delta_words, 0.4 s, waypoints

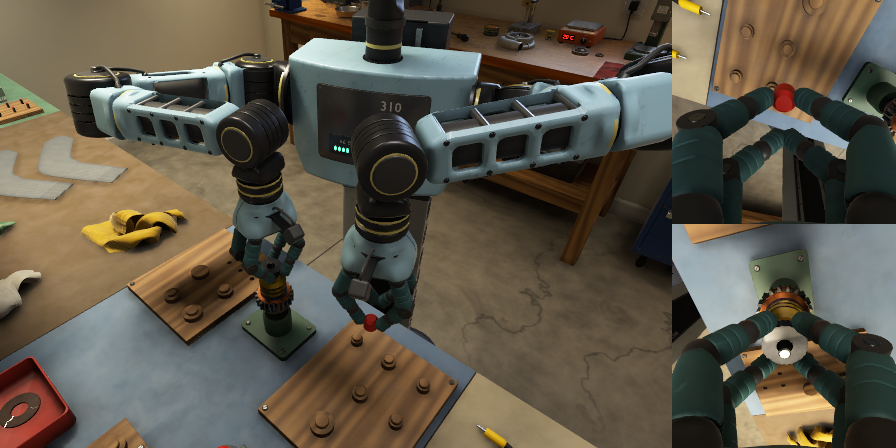R -101 454 481, 0 100 0, -79 0 -61, 9, tips 19 -12 130, 19 13 130, -19 15 131, -19 -13 130. L 49 425 370, 0 100 0, -94 0 34, 12, tips 19 14 130, 19 -14 131, -19 -5 130, -19 5 130. Base. Camera 1467, 0 61 79, 100 0 0

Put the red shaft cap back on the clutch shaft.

R up 1 away 1 cw 62 close 9t499510496i500484493m500480491r500516493 L away 1 close 12t500488495i500520491m500516490r500484490 B500500500
